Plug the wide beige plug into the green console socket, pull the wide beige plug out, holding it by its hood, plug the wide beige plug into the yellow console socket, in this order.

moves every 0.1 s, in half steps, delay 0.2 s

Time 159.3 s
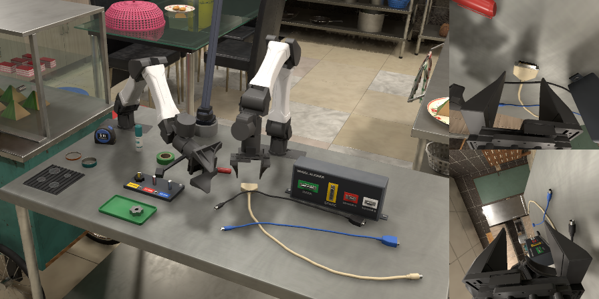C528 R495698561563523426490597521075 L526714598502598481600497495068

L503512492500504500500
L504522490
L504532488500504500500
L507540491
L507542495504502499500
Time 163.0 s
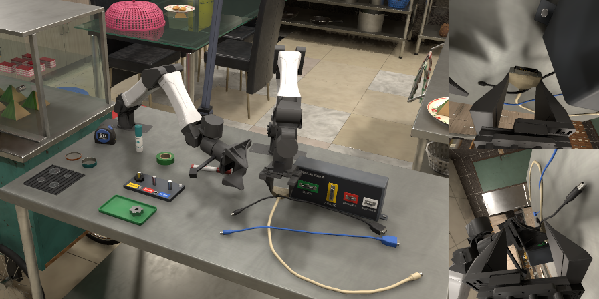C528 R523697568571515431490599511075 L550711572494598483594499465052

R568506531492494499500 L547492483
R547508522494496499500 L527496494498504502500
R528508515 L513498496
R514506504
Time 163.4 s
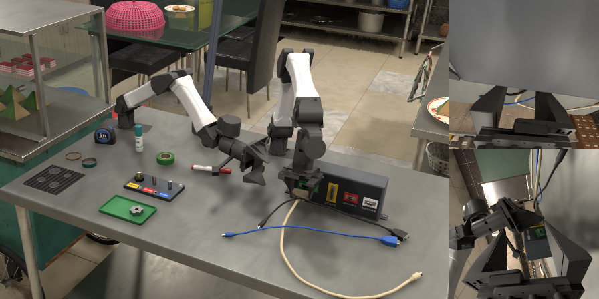C528 R537697574574511434491599506075 L561710568492598482590499456053

hold
L503498494
hold
hold
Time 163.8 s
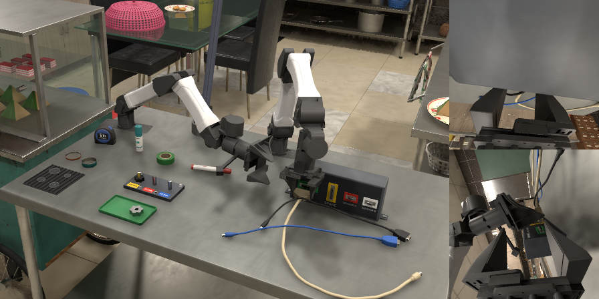C528 R540697576575510435492600505075 L563710568492598482590499456053

L504498501
L507496509
L509498520
L511494522498500502500
L512490516
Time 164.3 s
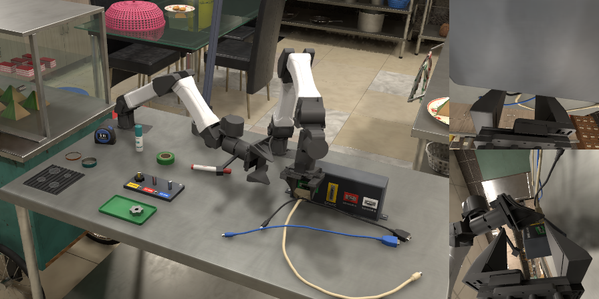C528 R540697576575509435492600505075 L563710569492598482590499456053

L509488507
L510490514498498500500
L512494526506498499500
L513494530511498498500
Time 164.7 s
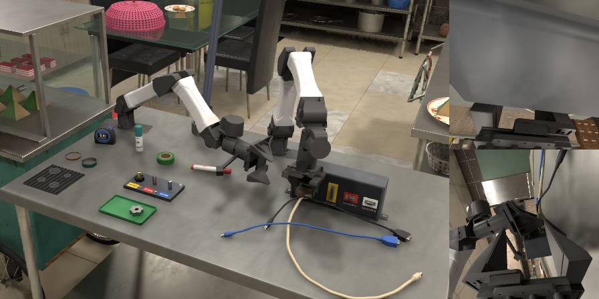C528 R540697576575509435492600505075 L565711573491598485590501456053

L515490531512498498500
L513488532513496496500
L508488536
L505490535
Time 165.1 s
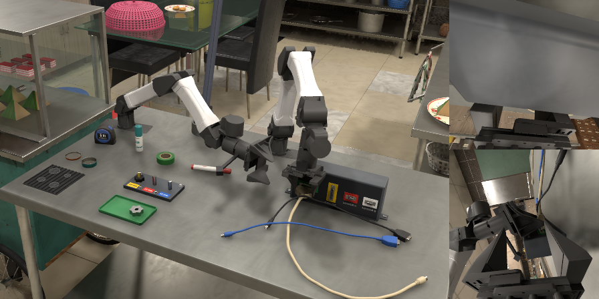C528 R540697576575509435492600505075 L565711574491599485589501455053

L503494533509496495500
L505506533511496496500
L510520536515496496500
L514518537517496497500
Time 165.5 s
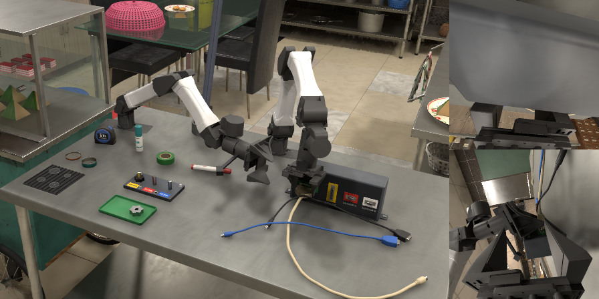C528 R540697576575509435492600505075 L564710574491598485589501455053

L517508533
L522500530
L524494526
L523484524513496494500
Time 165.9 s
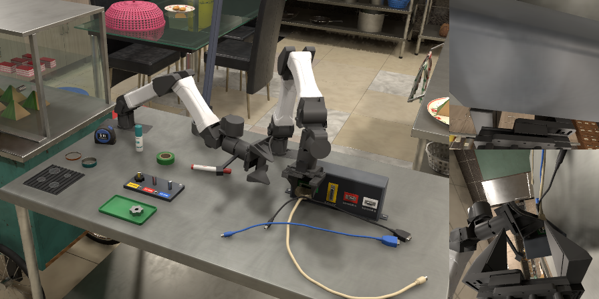C528 R540697576575509435492600505075 L565712574491598485589501455053

L516472525509496493500
L510476526507496493500
L507488530
L509502532509496493500
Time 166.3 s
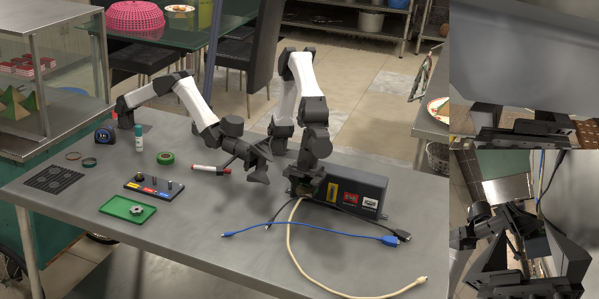C528 R540697576575509435492600505075 L565710574490599486590503455053

L513516534513496494500
L515514545516496490500
L517506557517494482500
L519506570525490484500
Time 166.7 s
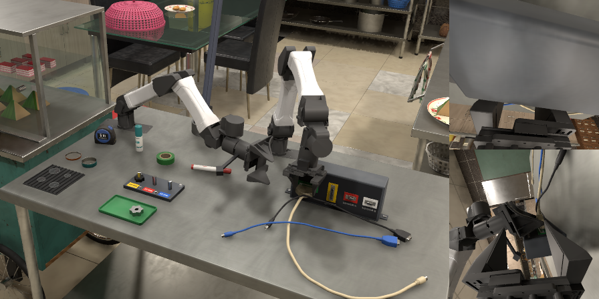C528 R540697576575509435492600505075 L565710574491598485590502456053

L522508576537486494500
L523508587544488501500
L523506597550494504500
L526502605551502498500
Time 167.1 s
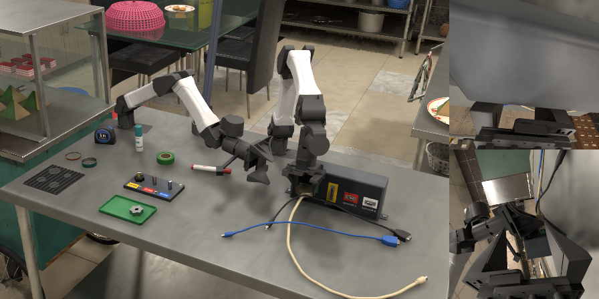C528 R540697576575509435492600505075 L565710574494599484590499457053

L528500614548506489500
L533498625550504482500
L537498637553500474500
L541496652563494476500
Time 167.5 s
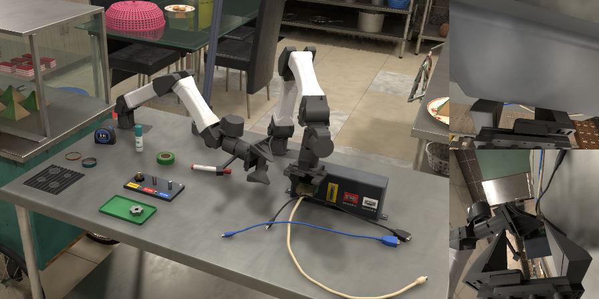C528 R540697576575509435492600505075 L565710575490599487590503457052

L544494669576488482500
L545492675581486485500
L545492675581486485500
hold
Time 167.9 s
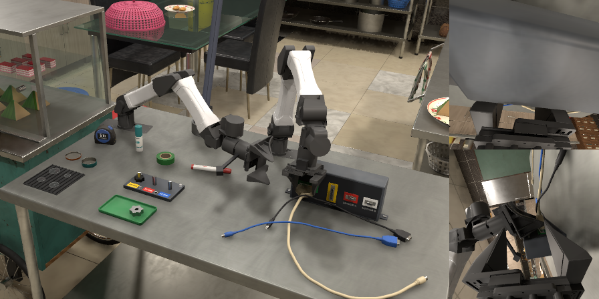C528 R540697576575509435492600505075 L565710575493599486590500456052

hold
hold
L564484698585488473500
L584476724595486464500
L592464752608486460500
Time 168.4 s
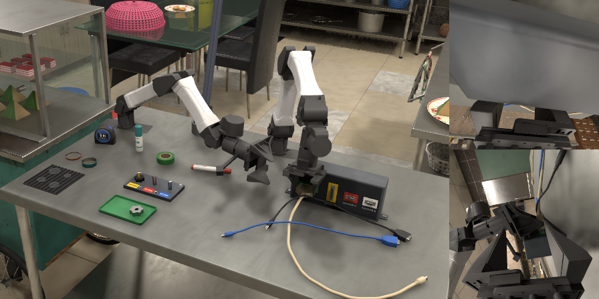C528 R540697576575509435492600505075 L565710575492599487590501457052

L594452776620490458500
L584454773619494464500
L572458759614498470500
L562464749609500477500
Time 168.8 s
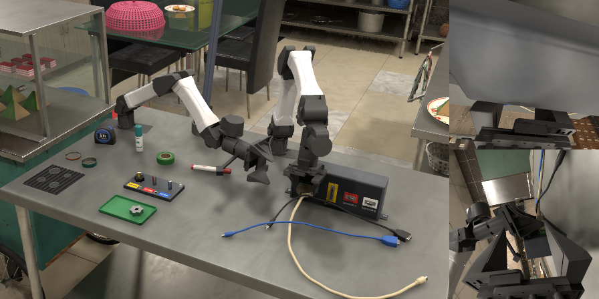C528 R540697576575509435492600505075 L566710576493599487591501459052

L552468745608502481500
L550464759614504482500
L551456775623502481500
L551448792633502481500
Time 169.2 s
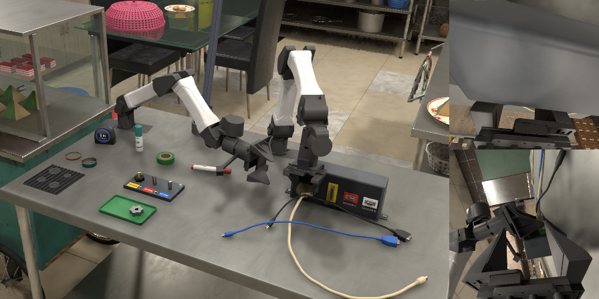C528 R540697576575509435492600505075 L565710576492599487590502456052

L552442800637498479500
L554446782627494476500
L560454761618490474500
L562464745608488471500
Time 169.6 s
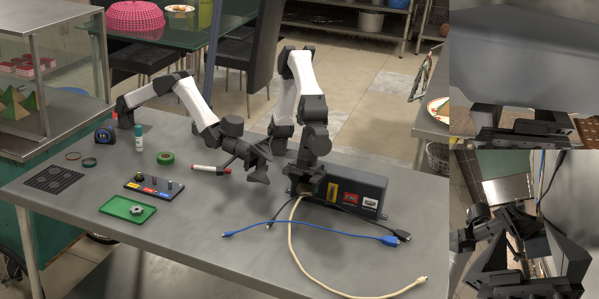C528 R540697576575509435492600505075 L565710577491599488588502453052

L568470734602484468500
L581462752612484461500
L592452774622484457500
L589448781626488459500
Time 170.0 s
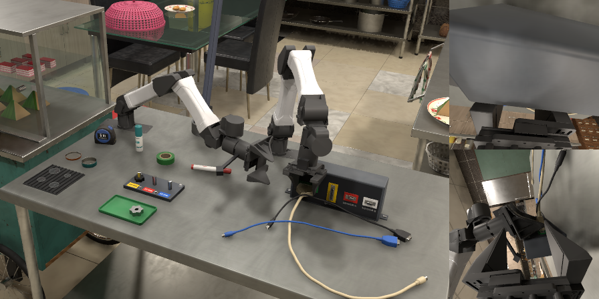C528 R540697576575509435492600505075 L566710577492599487590502456052

L581448778625492463500
L573452755615494466500
R500510498 L567458727602494470500
L559464702591494474500
R500510498 L551470674578494478500
L543476647566494480500
L538480619551494484500
L530486592538496488500
L520492564528496492500
L512498536515496496500
L506502513504496499500
L505502509502496498500
L504502513502496498500
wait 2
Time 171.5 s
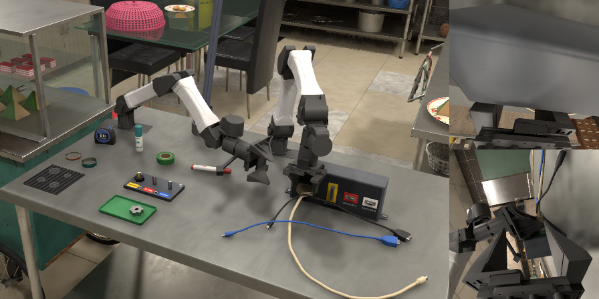C528 R540697576575509435492600505075 L566710575491598485589501455052

L499494484491496503500
L491484454481494505500
L485476427468494507500
L482466400456492509500
L476458373445492514500
L469450349435494514500
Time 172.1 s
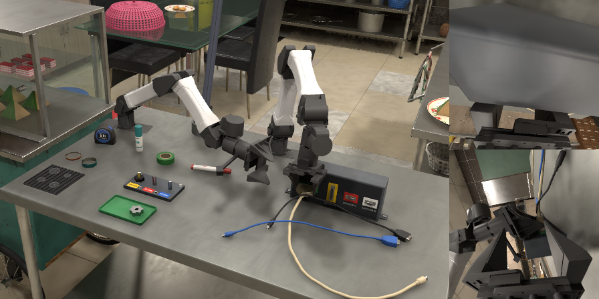C528 R540697576575509435492600505075 L565710574491598484590501455052

L461448348435506516500
L455448353435522514500
L448448356435532514500
L446448356435536516500
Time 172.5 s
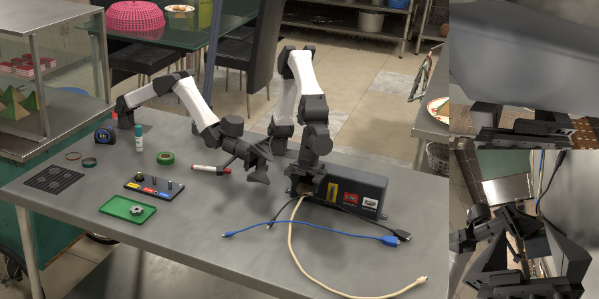C528 R540697576575509435492600505075 L565710574492598483591500458052

L451448350432522518500
L458446345432506518500
L463444340430492517500
L466442335428488519500
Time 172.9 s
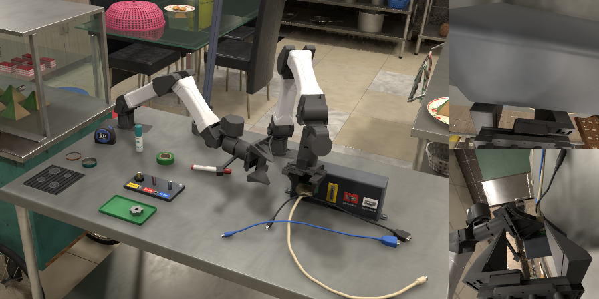C528 R540697576575509435492600505075 L565710574490598483587501451052

L461442338428502517500
L454442345431524515500
L449444350433536516500
L452448369439536513500
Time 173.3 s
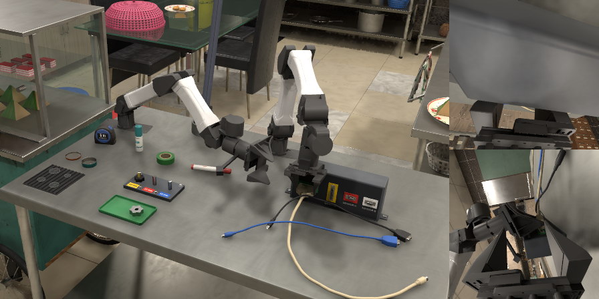C528 R540697576575509435492600505075 L565710573491598481591500458052

L472466423463524506500
L489474456
hold
hold
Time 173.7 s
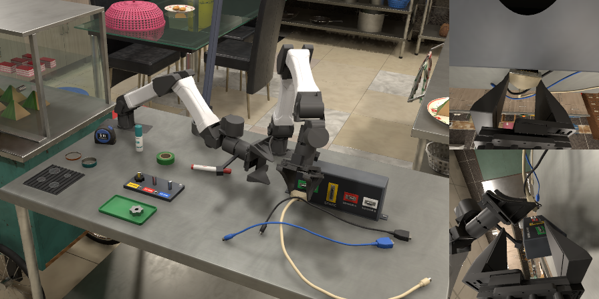C528 R540697576575509435492600505075 L558706559480591464582495443052

hold
L495478471
hold
hold
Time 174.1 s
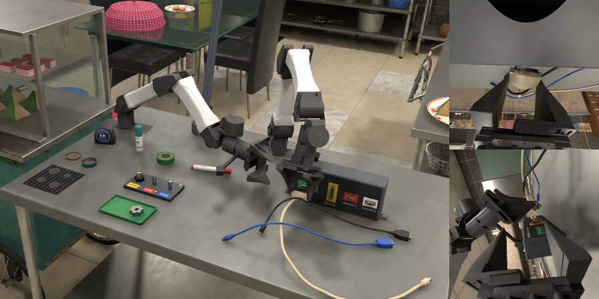C528 R540697576575509435492600505075 L558705558480591462582494443052

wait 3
R507508505502506500475 L492482476489498502500
R514506512506510501500 L489484482495494503500
R525512522514518502500 L483490493504486503500
R528522531520524503500 L479498503512480502500
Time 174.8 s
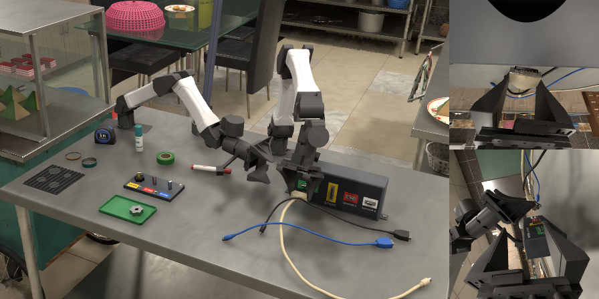C528 R540696577575509434492600505060 L558705558480591462582495443053

R522540528523528506500 L478506509516480501500
R507556517523532508500 L484506510516482501500
R491558503519534507500 L487504508512484500500
R483548495515534506500 L487502506512484498500
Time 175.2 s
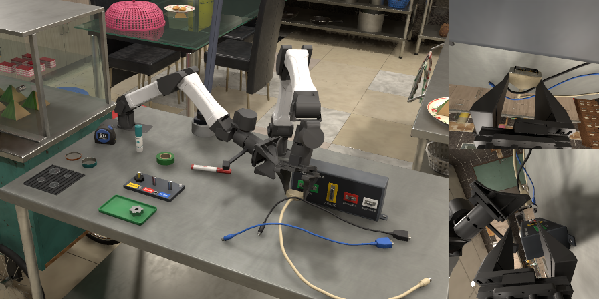C528 R544698581565518426492598517050 L555706561483593468588500453052

R485530494510526504500 L487502508512484498500
R489516492504518501500 L489500508513484496500
R495510495502510500500 L490500511513484496500
L489502508513484496500
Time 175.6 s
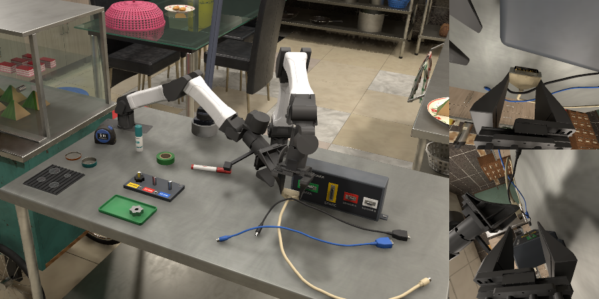C528 R542705581549527417493596528050 L553707564486596476592504462052

L488502510513484496500
L488502510513484494500
R502518502 L490500513511484494500
L490500513513482494500
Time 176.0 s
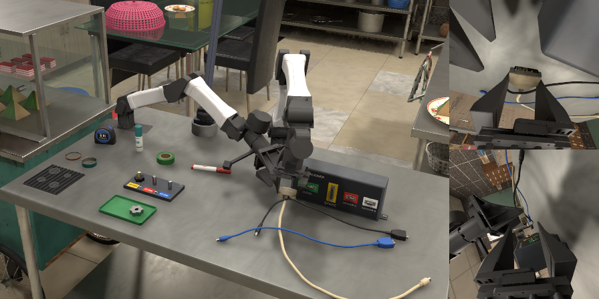C528 R541704580545527415495596528050 L551708567490598485596506473052

L489498518516478490500
L486500522520476487500
L487498520516480488500
L492498511511486492500
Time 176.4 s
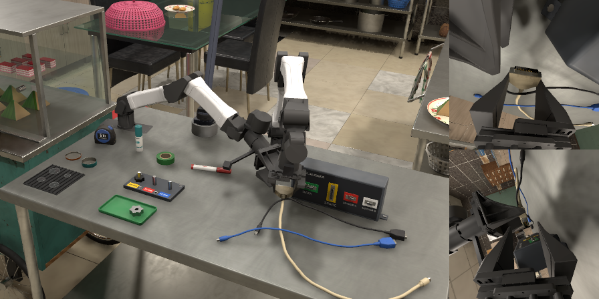C528 R541704580545527415495596528050 L549708571495600494599504486052

L497498504505492495500
L498500500503496496500
hold
L500500498
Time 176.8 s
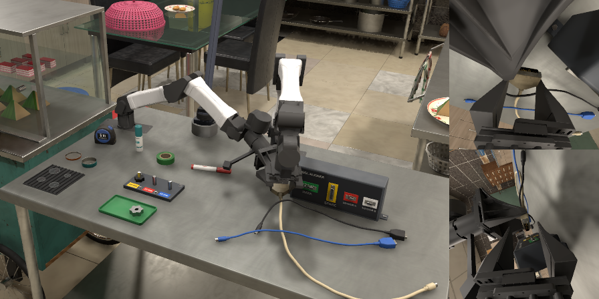C528 R541704580545527415495596528050 L547708574500600502600500496052

hold
R502520500502500500500
R503526494502496500500
R510530489501488496500
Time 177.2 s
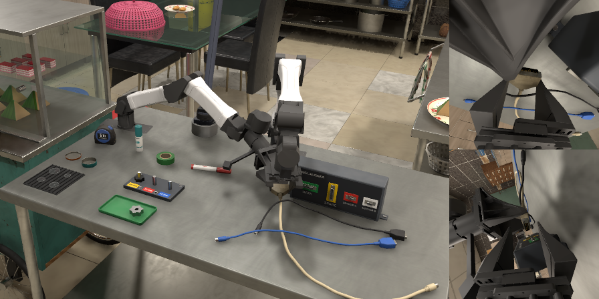C528 R541704580545527415495596528050 L547708574500600502600500496052

R517520480497482491500
R519514471496482489500
R513526468499486494500
R507534469502490500500
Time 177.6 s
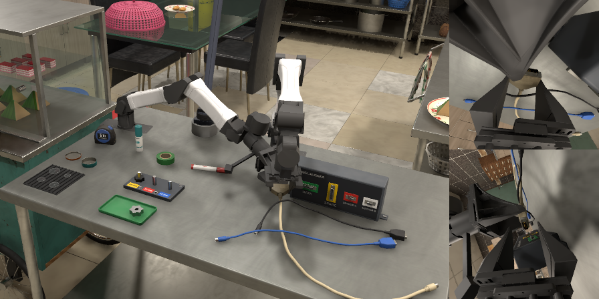C528 R543705578551525418497596527050 L547708574500600502600500496052

R504528476
R505516483500496502500
hold
hold
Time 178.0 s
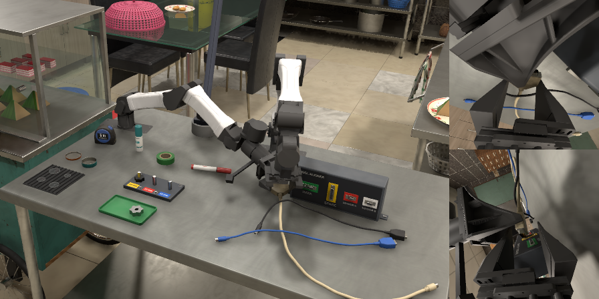C528 R545708574557524421498596527050 L546708574500600502600500496052

hold
R500514498500498502460
R500514498502498502460
R500516498502498502460
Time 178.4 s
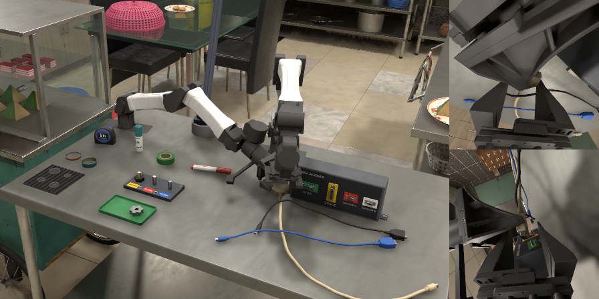C528 R546708572558523421498596527050 L546708574500600502600500496052

R500516498502498502472
hold
hold
hold
